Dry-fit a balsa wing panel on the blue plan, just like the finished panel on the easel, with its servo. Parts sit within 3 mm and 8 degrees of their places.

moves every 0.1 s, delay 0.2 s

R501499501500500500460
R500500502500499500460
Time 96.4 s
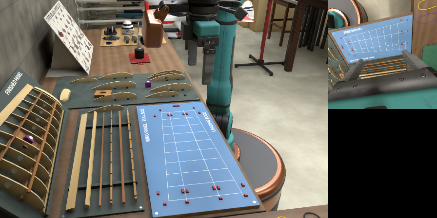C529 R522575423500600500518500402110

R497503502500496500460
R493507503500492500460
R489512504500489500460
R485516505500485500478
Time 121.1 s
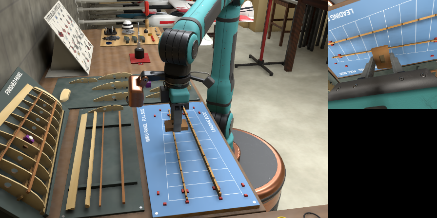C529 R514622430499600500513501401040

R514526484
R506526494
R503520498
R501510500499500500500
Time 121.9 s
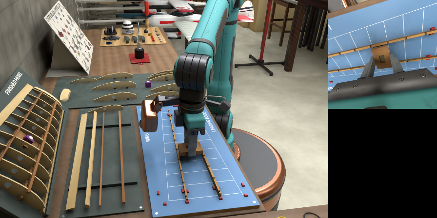C529 R519632424500600500514500401040

R500501501
R500503500
R501503500
R502502501
R502502502
R502503501
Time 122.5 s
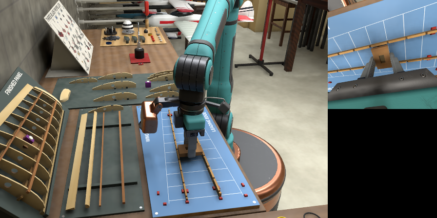C529 R519634424500600500514500401040

R501504501
R501504501
R500504501
R500503501
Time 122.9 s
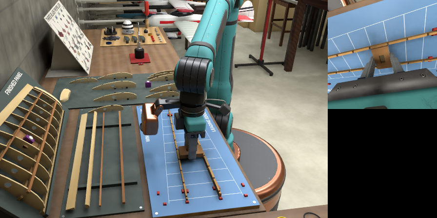C529 R519635424500600500514500401040

hold
hold
hold
R501499501
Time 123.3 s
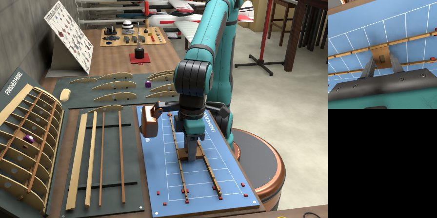C529 R519637424500600500514500401040

hold
hold
R501499502
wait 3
R501498501500500500510
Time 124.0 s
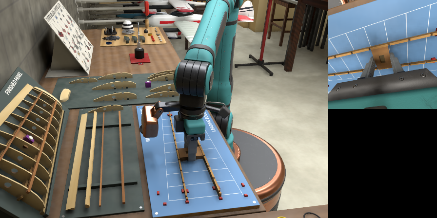C529 R519637424500600500514500401040

hold
hold
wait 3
R501493501
R500485501
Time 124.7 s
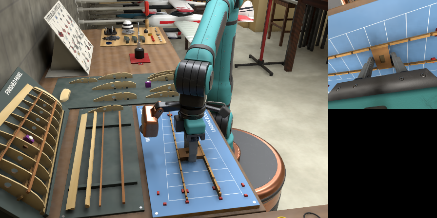C529 R519637424500600500514500401050

R499474502
R496468505500502500491
R488469512500505500500
R478477520500509500500
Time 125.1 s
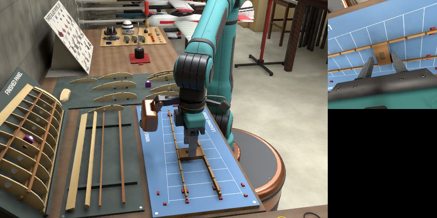C529 R518629424500600500513500401049

R468487529500513500500
R461494535500516500500
R456497539500518500500
R454499541500519501500
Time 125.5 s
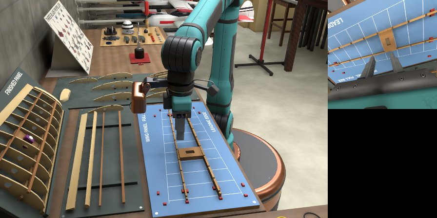C529 R508623434501600500499500400041

R453499542500519501500
R452499543501519501500
R452499542501520501500
R452500542501520501500
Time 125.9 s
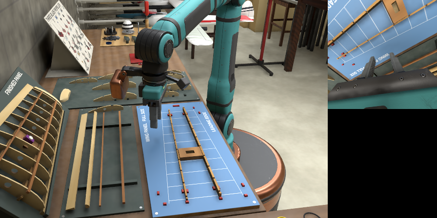C529 R490623448501600499474499403041

R452499542501520501500
R452499543501519501500
R452499542501519501500
R452500542500519501500
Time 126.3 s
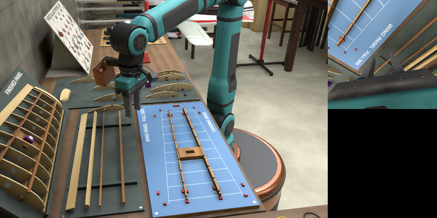C529 R472623464500600500451500413041

R452500542500519500500
R452499543501519500500
R452499543501520501500
R452499542501520501500
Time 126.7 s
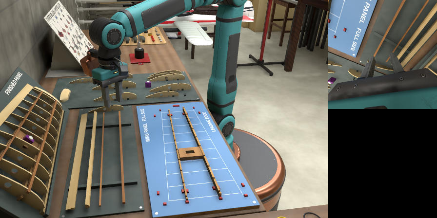C529 R454623479501600499431500428041

R452499542501520501500
R452499542501519501500
R452500542501519501500
R452500542501519500500
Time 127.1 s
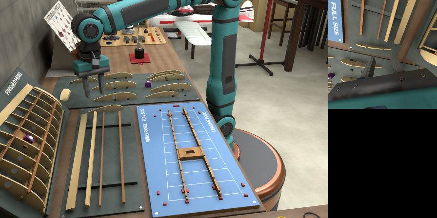C529 R437623494500600499415500447041

R452500542501519500500
R452499541500519500500
R456500539500518501500
R460502535501516501500
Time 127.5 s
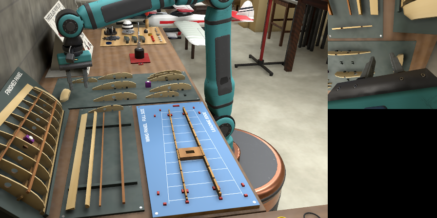C529 R419623509501600499405500470041

R469510528501513501500
R478517519501509500500
R488519511500505500500
R495515505
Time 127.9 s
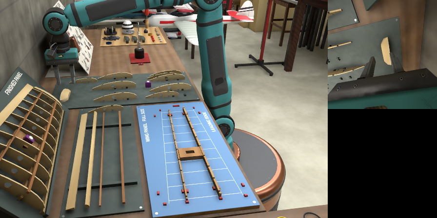C529 R406626520500600499401500487041

R499508502500501501500
R501503500
hold
hold
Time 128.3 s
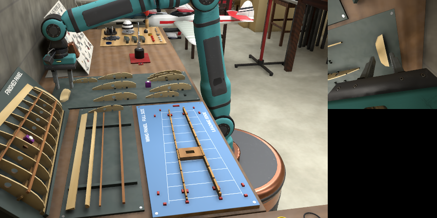C529 R405631521500600499401500489041

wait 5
R500502499
R500506499
R501512499501500500500
R501514499
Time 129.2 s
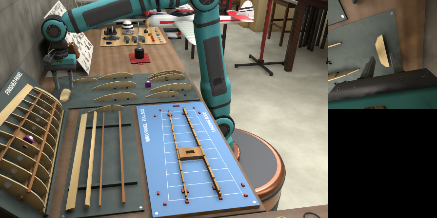C529 R404632521500600500401500489041

R501512499
R501508500
R501504500
hold
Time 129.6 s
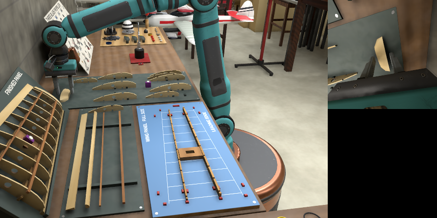C529 R404637521500600500401500489041

hold
R501499500500500500460
hold
hold
